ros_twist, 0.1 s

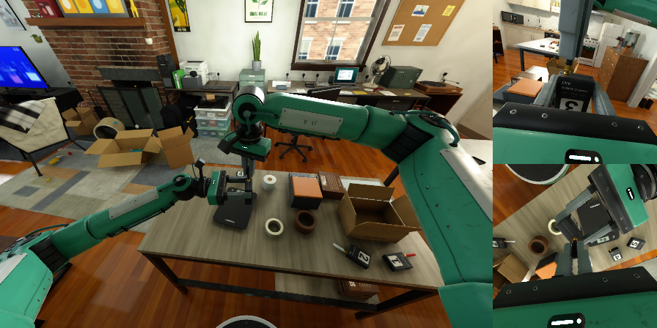R 515 -7 361, 0 -1 -100, 45 90 -1, 9. L 500 -4 305, -1 -100 1, -100 1 0, 54. Base. Head 0 40. Camera 141 1 709, 76 0 -65, 0 -100 0

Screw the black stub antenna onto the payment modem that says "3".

right_twist: {linear: {x: 0.000, y: 0.000, z: 0.000}, angular: {x: 0.02, y: 0.02, z: -2.21}}
right_gripper: {position: 0.007}
left_twist: {linear: {x: 0.000, y: 0.000, z: 0.000}, angular: {x: 0.00, y: 0.00, z: 0.00}}
left_gripper: {position: 0.044}
cmd_vel: {linear: {x: 0.000, y: 0.000}, angular: {z: 0.00}}
head: {pan: 0.00, tilt: 0.00}
